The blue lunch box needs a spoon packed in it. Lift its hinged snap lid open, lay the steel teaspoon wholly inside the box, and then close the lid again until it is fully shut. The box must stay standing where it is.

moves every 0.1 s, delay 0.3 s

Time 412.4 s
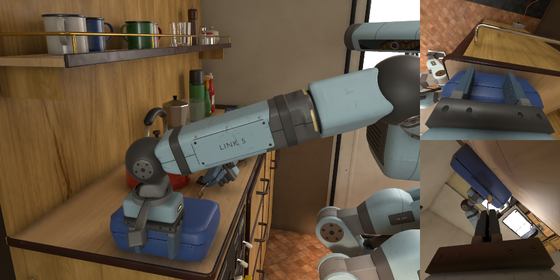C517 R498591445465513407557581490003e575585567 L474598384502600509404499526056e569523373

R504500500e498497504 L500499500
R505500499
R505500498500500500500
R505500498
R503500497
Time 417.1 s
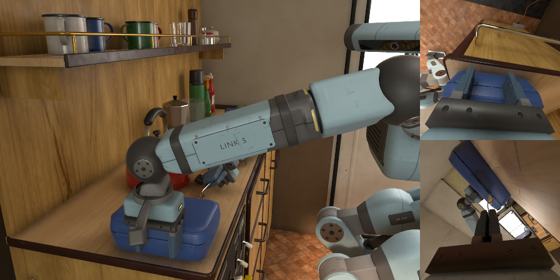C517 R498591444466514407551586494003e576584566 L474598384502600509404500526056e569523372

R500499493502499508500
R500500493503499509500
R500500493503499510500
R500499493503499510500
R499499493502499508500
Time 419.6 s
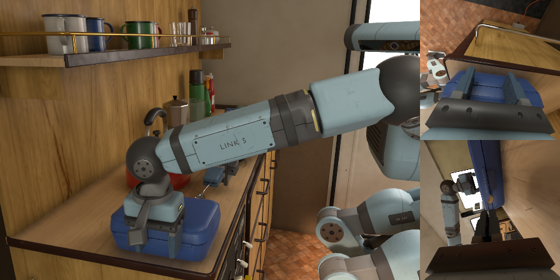C517 R498591444468517407500598518003e576586564 L474598384502600509404500527056e569523372

hold
hold
R501498493500500504500
R501498493501499506500
R500498493501498508500 L501500506
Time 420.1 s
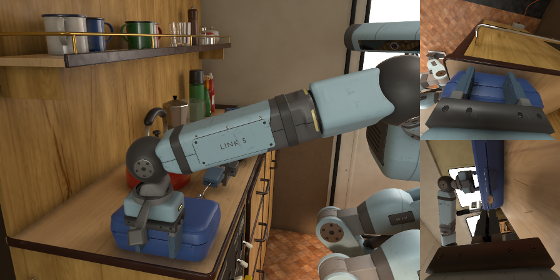C517 R498591444467517407496598519003e576586564 L474598384502600509404500527056e569523372

R501498493501498509500
R501498492501499508500
R501498492501499507500
R501498493500499505500
hold
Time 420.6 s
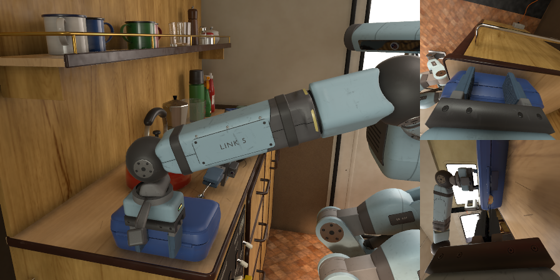C517 R498591444467517407484596524003e576586564 L474598384502600509404500527056e569523372

hold
R501497493500499504500
R501497492501499506500
R501498492501499507500
R502498493501498508500
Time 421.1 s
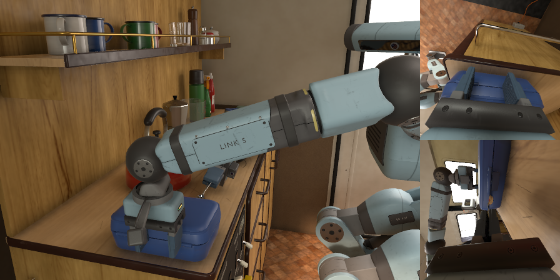C517 R498591444467518407478594526004e576586564 L474598384502600509404500527056e569523372

R502498493501498508500
R501498493500498506500
R501498493500499504500
R502498493499499502500
hold
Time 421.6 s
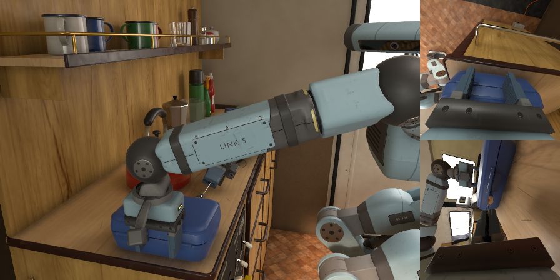C517 R498591444467518407467590530004e577586564 L474598384502600509404500527056e569523372

hold
R502498494 L501500505
R502498495 L501500504
R503498497 L501500503
R503498499497500499500 L500500502
R502498500495501492500 L500500501
R501498499493502485500 L500500500
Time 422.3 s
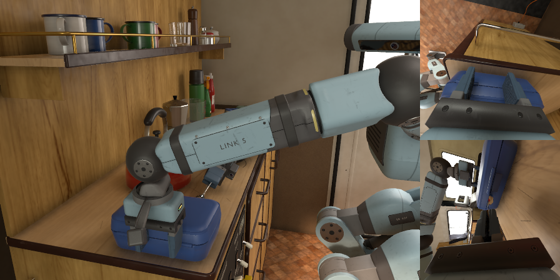C517 R498591444467519407466589530003e576586564 L475598384502600509404500527056e569523372

R501499499491503481500e499497501
R501499499490504479500
R501499500490504478500
R501499499490504478500
R500499499490504478500
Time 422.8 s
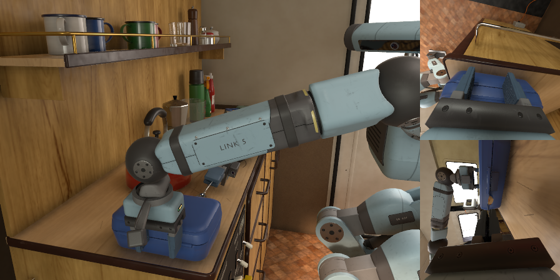C517 R499591444467516407490597520003e576585565 L475598384503599510404500527056e569523372

R500499500490504477500
R500499500489504477500
R500499500490504479500
R500500499492503482500
R500499499493503486500
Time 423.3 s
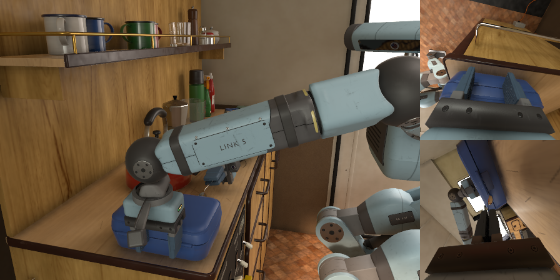C517 R499591444466514407534594502003e575584566 L475598384503599510404500527056e569523372

R500499499496502492500
hold
R500500500
hold
hold
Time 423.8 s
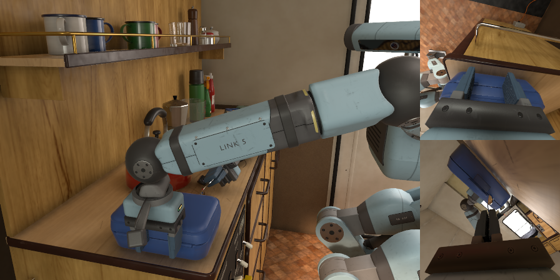C517 R499590444465513407557581490003e575583567 L474598384502599510404500527056e569523372

R500501500500499502500
R500502501501499504500
R500503501502499505500
R500503501502499505500
R500503501502499506500
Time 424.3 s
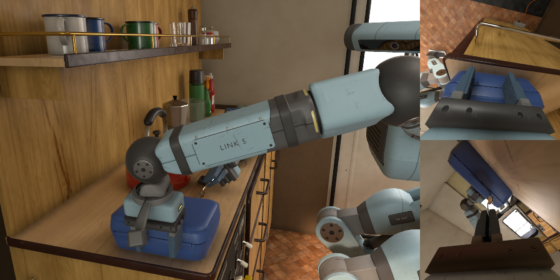C517 R499591444466512407556582490003e575584567 L475598384502599510404500527056e569523372

R500503501503499506500
R500503501503499506500
R501503502502500505500
R501502504
R501500505500500501500
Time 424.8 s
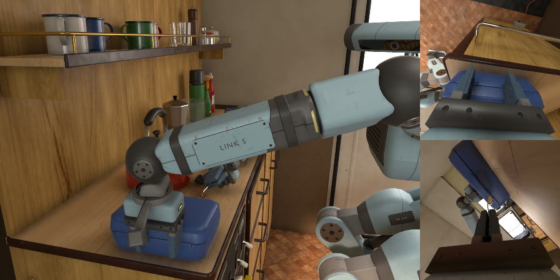C517 R499592444466513407547588495003e576586567 L475598384503599510404500527056e569523372

R502498503
R503497501
R503496500
R502497500
hold
